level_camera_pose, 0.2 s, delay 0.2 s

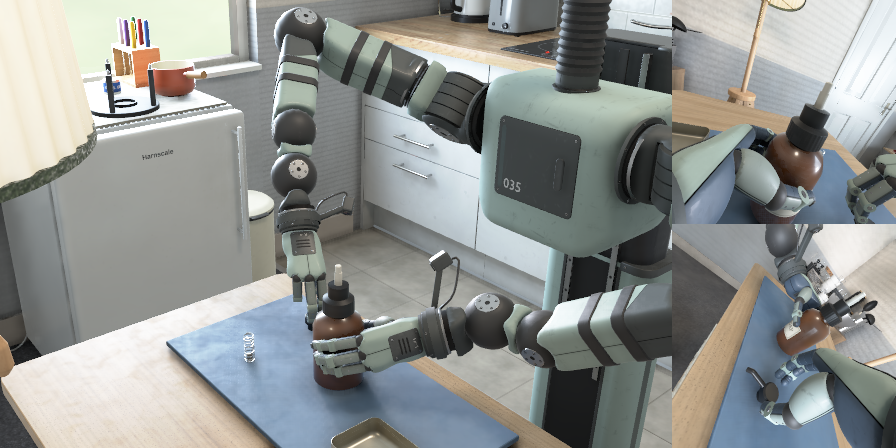R -34 573 987, 1 100 -1, 16 -1 -99, 32, tips 13 17 104, 20 62 105, 6 62 105, -9 36 47. L 4 544 860, -70 35 63, 67 0 75, 60, tips 13 -4 105, 18 -77 105, 3 -77 105, -10 -77 102. Base. Camera 1417, 0 40 91, 100 0 0
R491643497501600499516499401032t500500500i500500500m500500500r500500500 L501636465430535563567500575060t500500500i500500500m500500500r500500500 B500500500

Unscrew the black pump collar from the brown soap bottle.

R491623497501600499498499400040t500496500i500505500m500504500r500498508 L501636465430534563567500575045t500468495i499517499m501510499r501505500
